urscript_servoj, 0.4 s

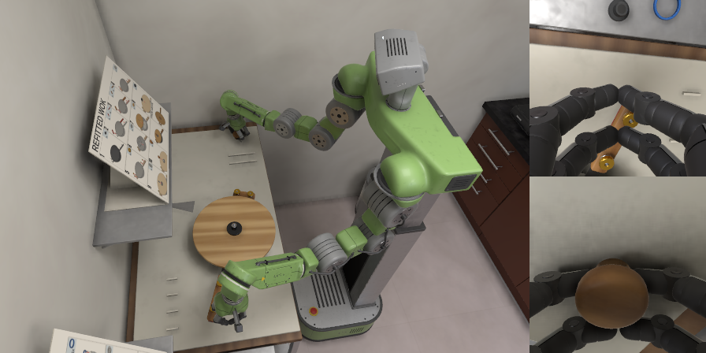R joints 45 19 45 26 27 -114 53, 417 -594 15, -17 -10 -98, 50 -87 0, 20, tips 18 -21 131, 18 15 131, -18 9 128, -18 -9 128. L joints 18 3 78 38 59 -145 -134, 561 344 206, 15 1 -99, 98 10 15, 0, tips 18 6 146, 18 -7 146, -18 -6 146, -18 7 146. Torso joints 728. Base. Camera 539 723 1327, -12 -62 -78, -99 16 2
servoj([0.7782, 0.3395, 0.7813, 0.4616, 0.4725, -1.9957, 0.9254]) # right
rq_move(215) # right
set_thumb([0.018, -0.021, 0.131]) # right
set_index([0.018, 0.015, 0.131]) # right
set_middle([-0.018, 0.009, 0.128]) # right
set_ring([-0.018, -0.009, 0.128]) # right
servoj([0.3143, 0.0573, 1.3590, 0.6695, 1.0371, -2.5222, -2.3428]) # left
rq_move(255) # left
set_thumb([0.018, 0.006, 0.146]) # left
set_index([0.018, -0.007, 0.146]) # left
set_middle([-0.018, -0.006, 0.146]) # left
set_ring([-0.018, 0.007, 0.146]) # left
set_torso([0.728])
set_base([0.000, 0.000, 0.0000])

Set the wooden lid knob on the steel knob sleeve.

servoj([0.7759, 0.3354, 0.7856, 0.4624, 0.4736, -1.9983, 0.9287]) # right
rq_move(246) # right
set_thumb([0.018, -0.016, 0.129]) # right
set_index([0.018, 0.007, 0.127]) # right
set_middle([-0.018, 0.007, 0.128]) # right
set_ring([-0.018, -0.007, 0.128]) # right
set_thumb([0.018, 0.003, 0.145]) # left
set_index([0.018, -0.003, 0.144]) # left
set_middle([-0.018, -0.003, 0.144]) # left
set_ring([-0.018, 0.004, 0.144]) # left
set_base([0.000, 0.000, 0.0002])
